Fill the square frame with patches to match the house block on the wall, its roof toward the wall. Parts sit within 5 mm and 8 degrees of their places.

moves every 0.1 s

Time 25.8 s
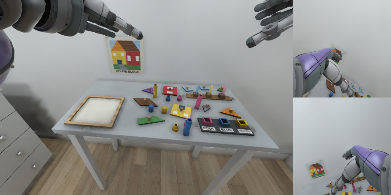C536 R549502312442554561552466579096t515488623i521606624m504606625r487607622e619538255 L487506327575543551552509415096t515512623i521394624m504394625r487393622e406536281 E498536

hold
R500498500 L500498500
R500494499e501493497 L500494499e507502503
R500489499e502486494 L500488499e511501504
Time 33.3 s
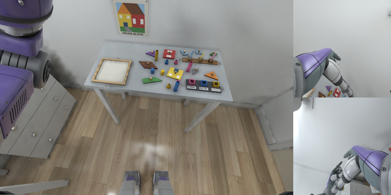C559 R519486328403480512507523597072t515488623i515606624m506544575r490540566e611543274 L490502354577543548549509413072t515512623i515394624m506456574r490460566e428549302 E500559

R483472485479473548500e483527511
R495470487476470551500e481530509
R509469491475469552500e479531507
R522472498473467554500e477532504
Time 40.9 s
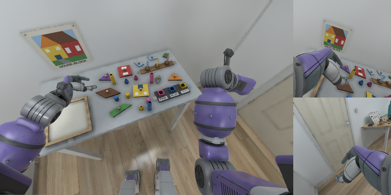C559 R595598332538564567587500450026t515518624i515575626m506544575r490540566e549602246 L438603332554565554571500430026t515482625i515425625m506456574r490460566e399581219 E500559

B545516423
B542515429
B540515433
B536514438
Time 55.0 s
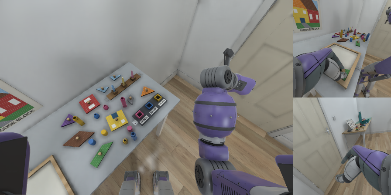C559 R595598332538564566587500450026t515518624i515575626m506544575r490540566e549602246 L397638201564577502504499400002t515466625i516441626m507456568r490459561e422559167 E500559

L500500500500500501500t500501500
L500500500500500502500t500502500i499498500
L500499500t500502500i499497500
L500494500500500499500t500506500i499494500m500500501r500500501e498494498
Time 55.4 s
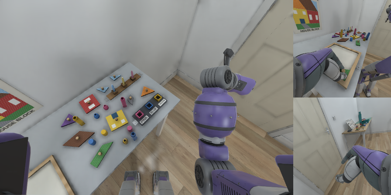C559 R595598332538564566587500450026t515518624i515575626m506544575r490540566e549602246 L397638201562578502504499400005t515468625i515439626m507456568r490459561e423559167 E500559

L500489501500499497500t501510500i500489500m500500502r500501503e497492497
L502487509500498498500t501513500i500488500m500501503r500501504
L506487519500497499500t500509500m500501503
L509488530500495500500m500500502r500500502e514499494
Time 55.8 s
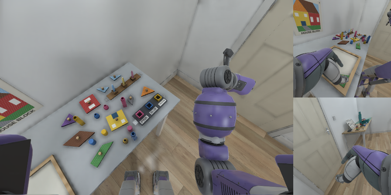C559 R595598333538564566587500450026t515518624i515575626m506544575r490540566e549602246 L398633206564577503507499400024t515480625i515426626m507457571r490460565e424556165 E500559

L511488541500492500500m500499503e520507496
L513489546500492500500
L514489549501492500500
L514489550501493500500
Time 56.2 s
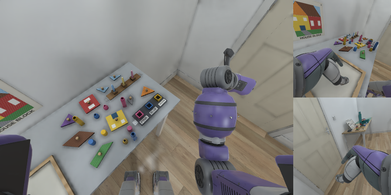C559 R595598332538564566587500450026t515518624i515575626m506544575r490540566e549602246 L404628225563577510518499402026t515482625i515425626m507456574r490460566e431558163 E500559

L513490550501493500500
L513491550501494499500
L513491549500494500500
L514490550500494500500
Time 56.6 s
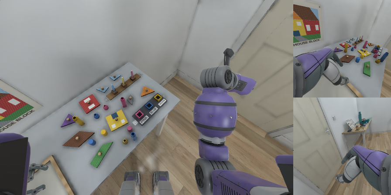C559 R595598332538564566587500450026t515518624i515575626m506544575r490540566e549602246 L409624247562577516527499404026t515482625i515425626m507456574r490460566e430560165 E500559

L514490551501494500500
L514491551501494500500e480508513
Re500499500 L513492550500495500500e477509516
L513493550500495500500e480516521
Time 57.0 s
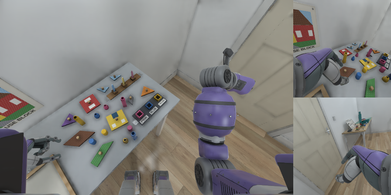C559 R595598333538564567587500450026t515518624i515575626m506544575r490540566e549602247 L415620270561577521534499406026t515482625i515425626m507456574r490460566e422565171 E500559

L513494550500494500500
L513492550501494500500e481520529
L513494552500495500500
L513496551500495500500
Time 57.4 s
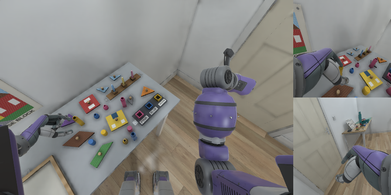C559 R595598332538564566587500450026t515518624i515575626m506544575r490540566e549602246 L421617292559577526541499409026t515482625i515425626m507456574r490460566e413574184 E500559

L513497550500494500500
L513498550500494500500
L513498551500494501500
L513500552500494501500
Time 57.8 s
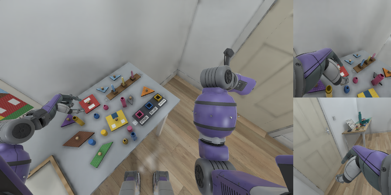C559 R595598332538564566587500450026t515518624i515575626m506544575r490540566e549602246 L427616314557577531549499413026t515482625i515425626m507456574r490460566e415588204 E500559

L513502551500494500500
L513503551501494500500
L513505551501493500500
L514509550500493500500
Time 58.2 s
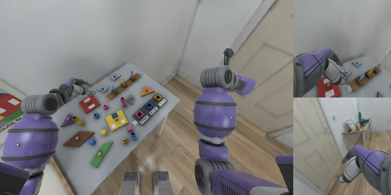C559 R595598332538564566587500450026t515518624i515575626m506544575r490540566e549602246 L432617337554576536556499417026t515482625i515425626m507456574r490460566e423597226 E500559

L514511548500493501500
L514515547500492501500
L515518546500492500500e526501540
L515521540500492500500e516497533
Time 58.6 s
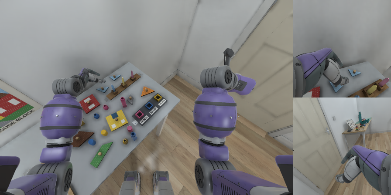C559 R595598332538564566587500450026t515518624i515575626m506544575r490540566e549602246 L438623358549577541565499424026t515482625i515425626m507456574r490460566e434600245 E500559

L513522532501493501500e508495526
L511521521500495501500e503496518
L509517513500497500500e500496512
L504510506e497497505
